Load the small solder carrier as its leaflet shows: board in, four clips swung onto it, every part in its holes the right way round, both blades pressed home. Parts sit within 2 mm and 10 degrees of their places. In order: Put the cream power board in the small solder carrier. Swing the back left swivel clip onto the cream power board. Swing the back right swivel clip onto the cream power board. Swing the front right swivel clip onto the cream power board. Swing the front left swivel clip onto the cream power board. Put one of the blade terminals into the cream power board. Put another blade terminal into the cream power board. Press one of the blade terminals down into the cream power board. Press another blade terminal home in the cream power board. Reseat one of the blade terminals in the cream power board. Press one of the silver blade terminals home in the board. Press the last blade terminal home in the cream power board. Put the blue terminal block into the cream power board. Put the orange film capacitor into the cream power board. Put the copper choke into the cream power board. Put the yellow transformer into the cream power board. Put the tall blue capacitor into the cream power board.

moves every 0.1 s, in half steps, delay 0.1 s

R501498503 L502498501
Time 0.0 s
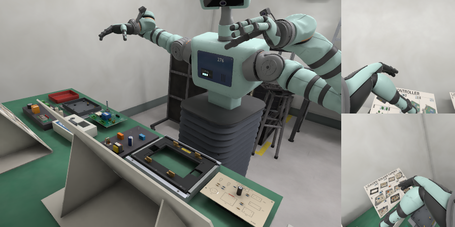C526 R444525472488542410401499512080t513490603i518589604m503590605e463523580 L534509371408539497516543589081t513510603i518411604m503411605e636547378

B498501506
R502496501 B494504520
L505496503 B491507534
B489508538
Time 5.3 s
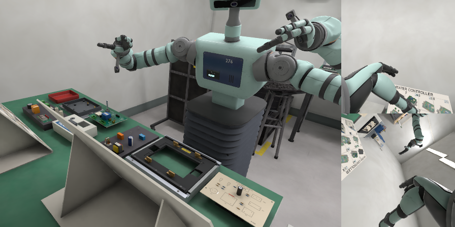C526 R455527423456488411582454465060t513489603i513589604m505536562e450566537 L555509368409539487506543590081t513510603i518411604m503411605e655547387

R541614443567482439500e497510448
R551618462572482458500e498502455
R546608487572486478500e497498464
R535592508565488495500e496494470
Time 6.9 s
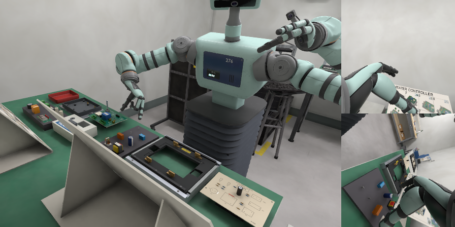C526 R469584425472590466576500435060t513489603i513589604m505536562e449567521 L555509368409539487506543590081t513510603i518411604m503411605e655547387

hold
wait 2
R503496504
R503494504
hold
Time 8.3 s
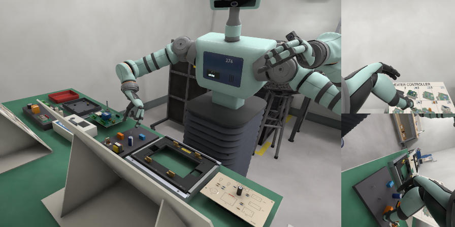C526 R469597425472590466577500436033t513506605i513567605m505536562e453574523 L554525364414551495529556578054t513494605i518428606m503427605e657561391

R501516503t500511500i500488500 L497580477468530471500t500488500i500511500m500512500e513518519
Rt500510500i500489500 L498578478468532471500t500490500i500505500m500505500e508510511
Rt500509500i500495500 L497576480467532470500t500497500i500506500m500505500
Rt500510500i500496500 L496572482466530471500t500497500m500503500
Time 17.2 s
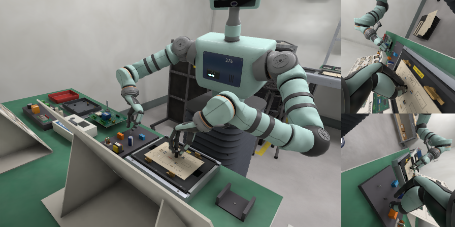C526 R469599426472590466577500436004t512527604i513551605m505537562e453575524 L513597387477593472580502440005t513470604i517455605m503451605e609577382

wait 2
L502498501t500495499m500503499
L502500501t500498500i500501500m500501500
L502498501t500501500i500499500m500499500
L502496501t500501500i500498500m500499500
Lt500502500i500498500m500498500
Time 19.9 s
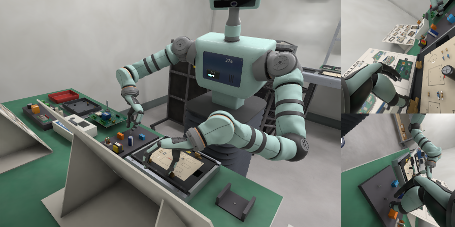C526 R469599426472590466577500436004t512527604i513551605m505537562e453575524 L498595366461589475591541503050t511492605i517429605m503429605e604589391

L520500518
L523498508
L520494502t501502500
L509484500e498500499
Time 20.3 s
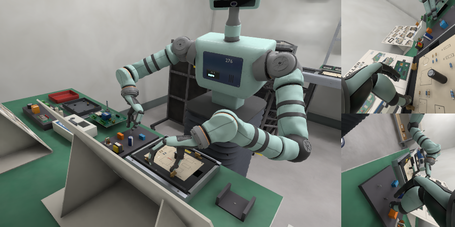C526 R469599426472590466577500436004t512527604i513551605m505537562e453575524 L502595368461589475591541503050t514491605i517429605m503429605e608590392

L495476504t499503500
L474476513
L453480522t499501500
L436486528t499499500
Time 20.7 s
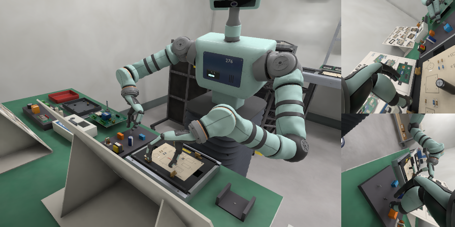C526 R469599426472590466577500436004t512527604i513551605m505537562e453575524 L497591370461589476591541503053t513494605i517429605m503429605e601589392

L427494532499500502500
L433502529
L447508525
L470514517
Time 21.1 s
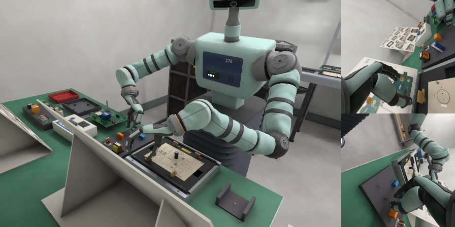C526 R469599426472590466577500436004t512527604i513551605m505537562e453575524 L482592376461589475591541503052t513493605i517429605m503429605e588589395

L493518512
L505512516
L507504525
L512500523
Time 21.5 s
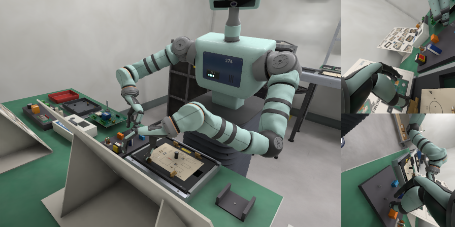C526 R469599426472590466577500436004t512527604i513551605m505537562e453575524 L481595380461588475591541503050t511491605i517429605m503429605e588591398

L520498518
L523498508t501502500
L521496500t501502500
L511484501t501503500
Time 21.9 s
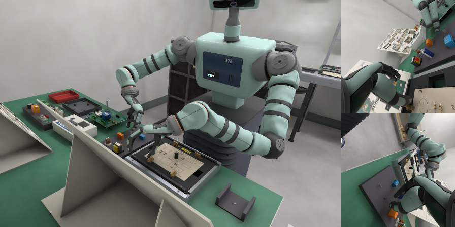C526 R469599426472590466577500436004t512527604i513551605m505537562e453575524 L485595382460588475591541503050t514492605i517429605m503429605e591593398

L501478503t499503499
L499482502
Lt499500500
Lt499499500
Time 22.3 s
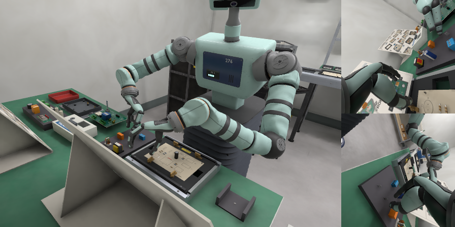C526 R469599426472590466577500436004t512527604i513551605m505537562e453575524 L485592383461588475591541503053t513494604i517429605m503429605e590592398

hold
L504496505
L519492520
L537486537501500498500
L550486549
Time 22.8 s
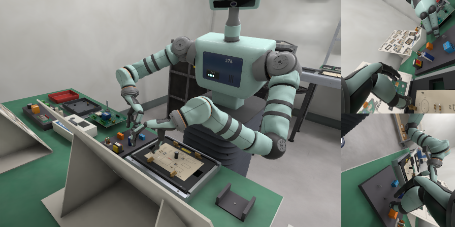C526 R469599426472590466577500436004t512527604i513551605m505537562e453575524 L489591387461589475591541503052t513493604i517429605m503429605e593594398

L558492556501500498500
L559496558e533528528
L556500559502500497500
L551506552
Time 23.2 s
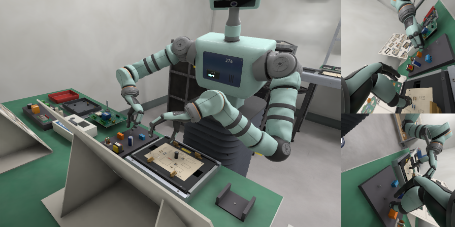C526 R469599426472590466577500436004t512527604i513551605m505537562e453575524 L502591399462589476592540503052t513493604i517429605m503429605e601600404

L543510542
L526516524501500498500
L510520503
L501514487
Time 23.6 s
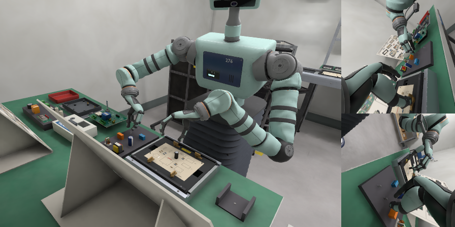C526 R469599426472590466577500436004t512527604i513551605m505537562e453575524 L508594404463590476592539503052t513493604i517429605m503429605e607603408

L497504477
L489500478
L484498484
L483496493
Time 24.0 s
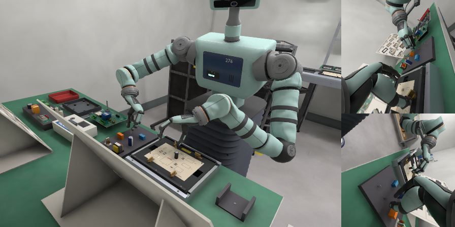C526 R469599426472590466577500436004t512527604i513551605m505537562e453575524 L505595400463590476592539504053t513494604i517429605m503429605e606602405

L484494500
L492484502t500498501
L505476498
L529476489
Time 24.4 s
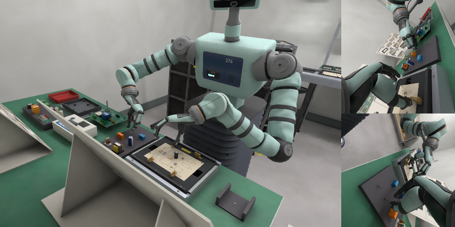C526 R469599426472590466577500436004t512527604i513551605m505537562e453575524 L503593399463590476592539503052t512493605i517429605m503429605e603601404

L552480481
L569486475
L576494471t500501500
L570504473
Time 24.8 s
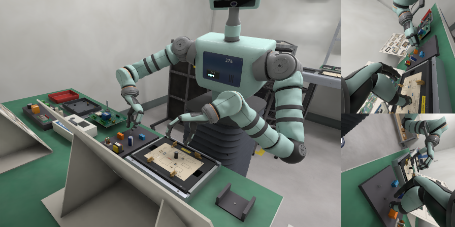C526 R469599426472590466577500436004t512527604i513551605m505537562e453575524 L517590394463590476592539503051t512492605i517429605m503429605e617598401

L558512478t500501499
L534516485e539502513
L512520491
L499514486
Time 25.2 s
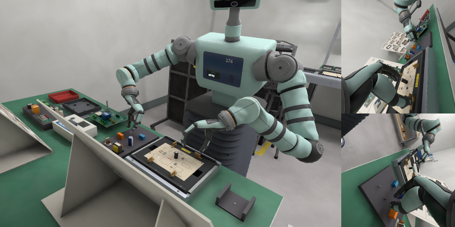C526 R469599426472590466577500436004t512527604i513551605m505537562e453575524 L525594389463590476592539503052t512493604i517429605m503429605e627598403

L496504479
L491500479
L486498485
L481496494
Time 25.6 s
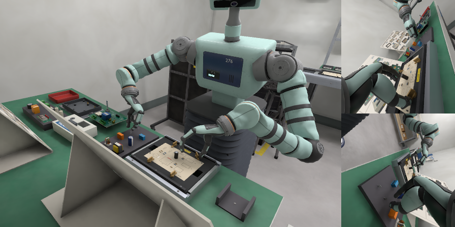C526 R469599426472590466577500436004t512527604i513551605m505537562e453575524 L522595385463590476592539503053t513494604i517429605m503429605e625597401

L481494501t500498501
L492484502
L505476498500498500500
L526478487502492501500t501497500
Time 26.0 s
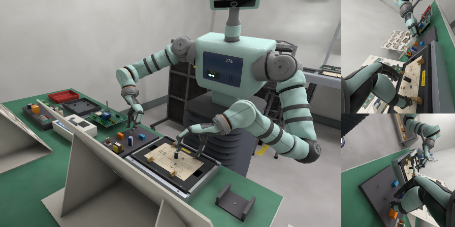C526 R469599426472590466577500436004t512527604i513551605m505537562e453575524 L520593385463590476592539504052t512493605i517429605m503429605e622596399

L545486477503486502500t500499500
L561492470503482502500t500501500
L568496465503480502500e552498518
L569500463503480502500e554498523
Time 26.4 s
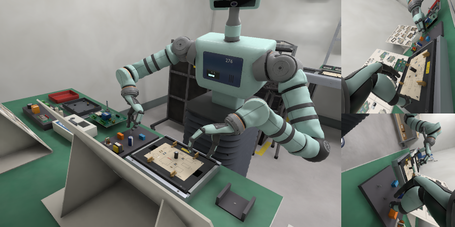C526 R469599426472590466577500436004t512527604i513551605m505537562e453575524 L533591378465590474590540517051t513493605i517429605m503429605e633595402

L569506463503482499500e553496525
L562510468503482499500
L550512473503482502500
L528506486502488501500
